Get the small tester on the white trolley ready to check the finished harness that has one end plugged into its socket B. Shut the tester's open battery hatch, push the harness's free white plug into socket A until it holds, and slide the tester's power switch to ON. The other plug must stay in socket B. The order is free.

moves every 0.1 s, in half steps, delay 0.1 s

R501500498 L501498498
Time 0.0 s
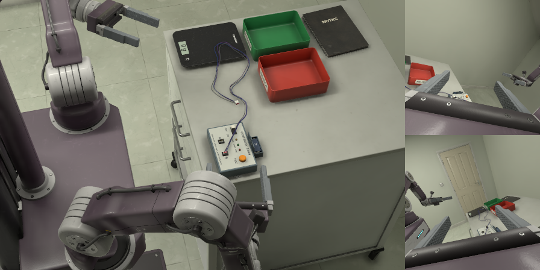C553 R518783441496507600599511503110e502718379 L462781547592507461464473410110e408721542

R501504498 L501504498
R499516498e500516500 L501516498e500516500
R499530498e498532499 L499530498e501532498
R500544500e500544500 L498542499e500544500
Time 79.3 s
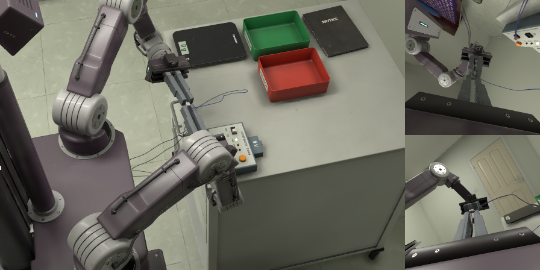C553 R487814510460477589585527545011e500769438 L488810511544500410587526543010e447753544

hold
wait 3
L499498498500500500514
hold
hold
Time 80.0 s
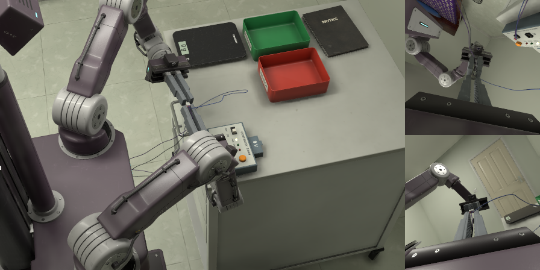C553 R487814510460476589585527546010e500769438 L488810511544500410587526543010e447753544

hold
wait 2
L498498501
L494498505
L490500512
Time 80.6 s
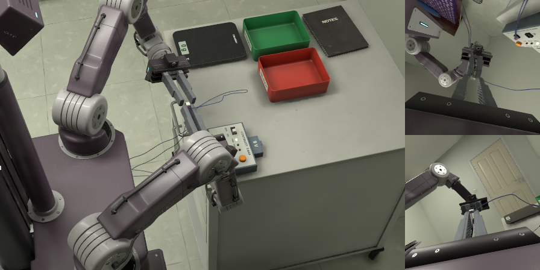C553 R487814510460476589585527546010e500769438 L488810511544500410587526543024e447754544

L487500521502498501500
L483504528505494506516
L479508533510490509500
R499500498497500497500 L477512535514486515500
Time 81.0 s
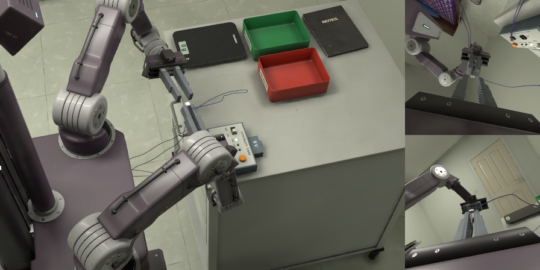C553 R487814510460476589585527546010e500769438 L486810516546502411585527545024e444754545

R501500498493500496500 L475516534519480520500
R505500497488500492500 L474520536523478522500
R509500497480498490500 L472522537523478522500
R511500497475498486500 L474522538522478524500
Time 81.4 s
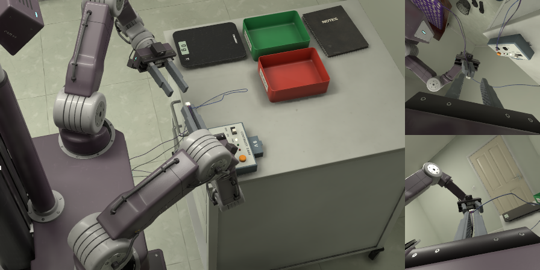C553 R488814510459482590586527544010e500766437 L481814524556520420574531559040e436748543

R511502497471500485500 L474520538522478524500
R512502495469500484500 L472520535523480522500
R514502496470498482500 L474518532521480521500
R514504496470498482500 L479514527516484517500
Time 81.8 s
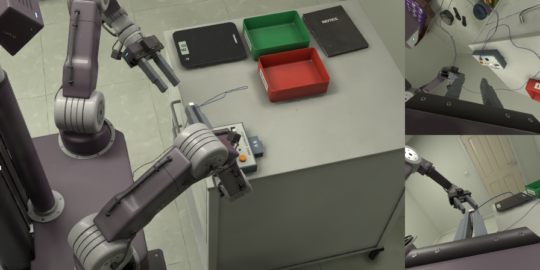C553 R491815510458507590588526539010e497751431 L475820533563544436556531577040e428738537

R514506496472500483500 L486510519511488512500
R513508498471500485500 L491506510508494507500
R513508498469500484500 L497500503
R513508498469500484500
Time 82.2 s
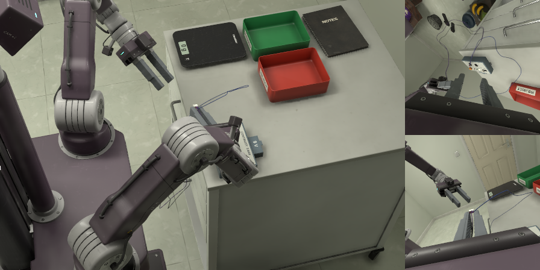C553 R494817510459531586591524535010e491743428 L472822537564553445548529583040e426736535

R513508498470500482500 L499498498
R513510498470498482500
R513510498472498483500
R513514498471500485500
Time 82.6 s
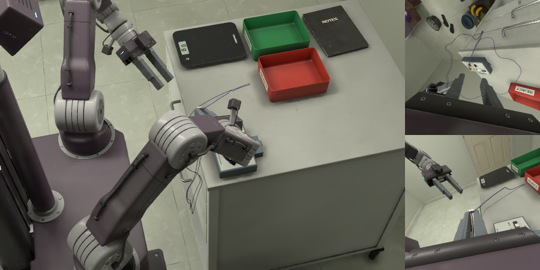C553 R497819510463552577593520531010e487739428 L472822537564553445548529583040e426736535

R513514498471500485500
R513516500470500482500
R513516500470500482500
R513516498472500483500
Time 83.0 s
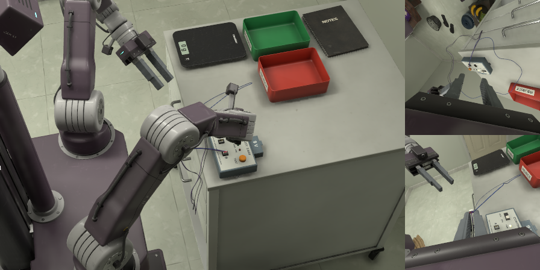C553 R500822510470571564595516527010e483737430 L472822537564553445548529583040e426736535

R511518497471500485500
R511520497469500484500
R513522500470498482500
R513524500472498483500
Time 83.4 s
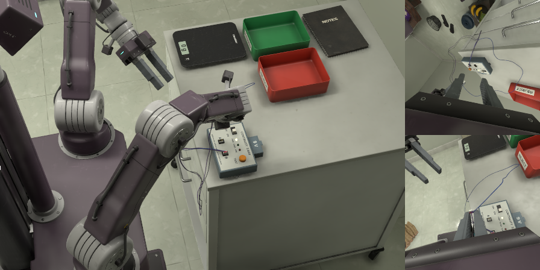C553 R503826510479586547596511525010e481739434 L472822537564553445548529583040e426736535

R513524500472500483500
R513524498472500483500
R511522497473500485500
R509518499477500487500
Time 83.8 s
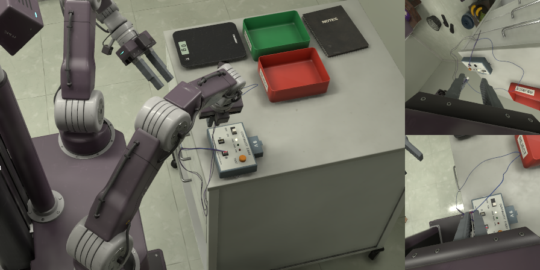C553 R505831510489596527597504525010e479745442 L472822537564553445548529583040e426736534

R507512498483500488500
R505506497
R501502498497500497500
hold
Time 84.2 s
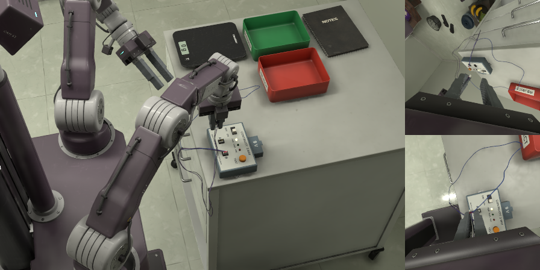C553 R507835510496599514597500524010e478751447 L472822537564553445548529583040e426736534

R499498498
hold
R501502496501500502500
R504508495503500505500
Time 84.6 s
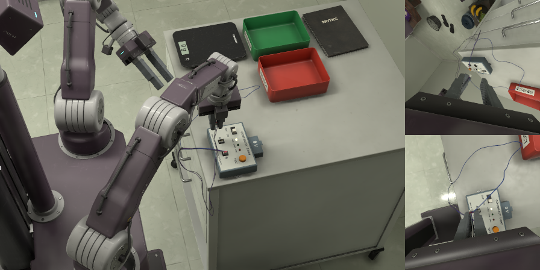C553 R507835510497599514597500524010e478751447 L472822537564553445548529583040e426736534

R506518494506500508500
R512528489509500513500
R515536486512498516500
R514538488512498516500
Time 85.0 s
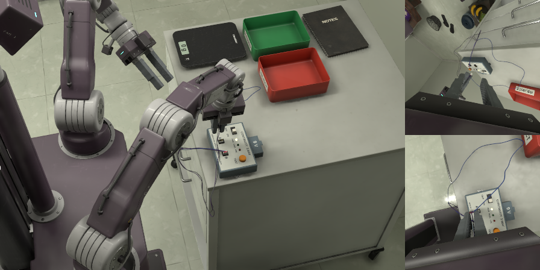C553 R509840509489598518597506524010e483754446 L472822537564553445548529583040e426736534

R511534491509500511500
R506528494506500506500
R504522495503500503500
R501514496
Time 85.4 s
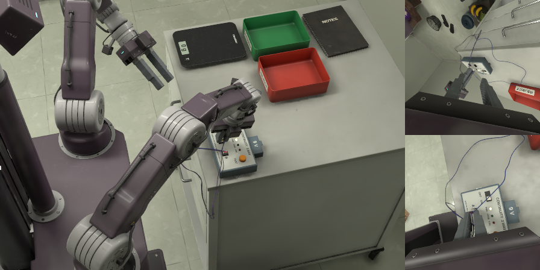C553 R511846507482596523596512526010e487757445 L472822537564553445548529583040e426736535

R499508498
R499502498
hold
hold
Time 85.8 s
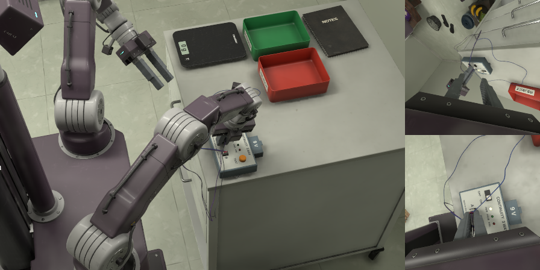C553 R512849507481595524596512526010e488758445 L472822537564553445548529583040e426736535

R499500498
R499502498
R499504498
R501506498
R501506498
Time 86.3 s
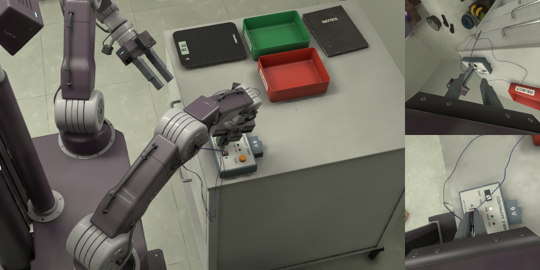C553 R512849507481595524596512526010e488758445 L472822537564553445548529583040e426736535

R501502496
R501500496
R504502495
R504502495499500498500
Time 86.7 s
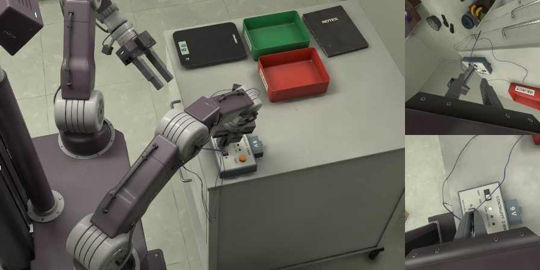C553 R512850507481595524596512526010e488759445 L472822537564553445548529583040e426736535

R503500497497500495500
R503500497494500492500
R503500497493502489500
R501500496491502487500
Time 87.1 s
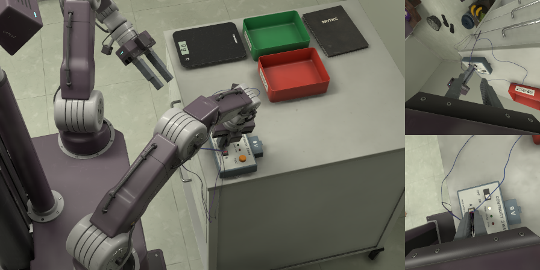C553 R512850507484596522596510526010e487759446 L472822537564553445548529583040e426736535

R501500496491500487500
R503500497491500487500
R502500499493500489500
R501502498496500493500
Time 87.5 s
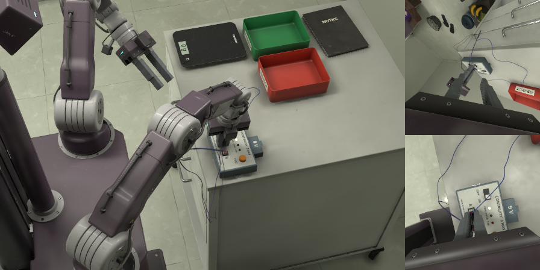C553 R512850507493598516597503525010e484758448 L472822537564553445548529583040e426736534

R501504498
R501504498499502498500
R499504498
R499504498496500499500
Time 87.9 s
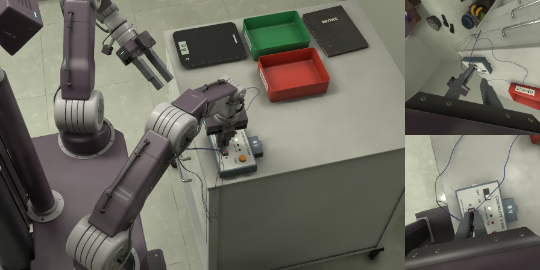C553 R512851507496599514597500524010e483758448 L472821537564553445548529583040e426736534

hold
hold
R499506498
R499506498498500499500
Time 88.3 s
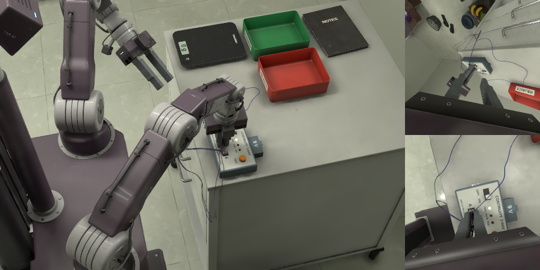C553 R512851507497599513597500524010e482758449 L472821537564553445548529583040e426736535

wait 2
R499508498
R499510498
R499512498
hold
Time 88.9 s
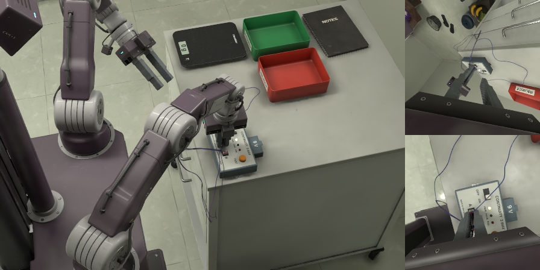C553 R512851507497599513597500524010e482758449 L472821537564553445548529583040e426736535

R499514498
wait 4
R499510498
R499506498
R499502498
R499498498
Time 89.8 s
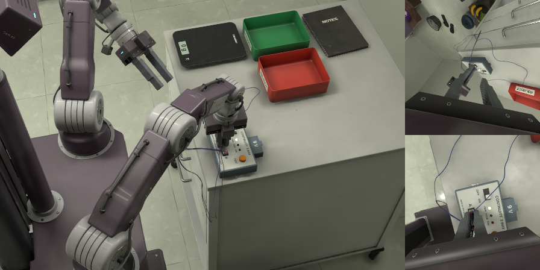C553 R512851507497599513597500524010e482758449 L472822537564553445548529583040e426736535

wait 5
R499496498
hold
hold
hold
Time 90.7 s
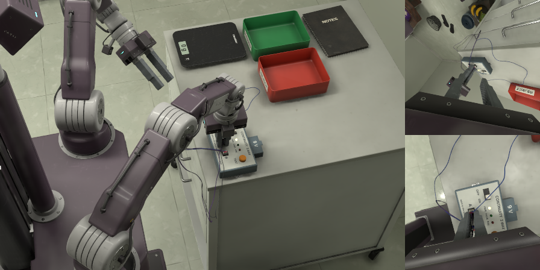C553 R512851507497599512597500524010e482758449 L472822537564553445548529583040e426736534

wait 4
R499498498
hold
R499498498500500500510
R499498498500500500507
hold
hold
hold
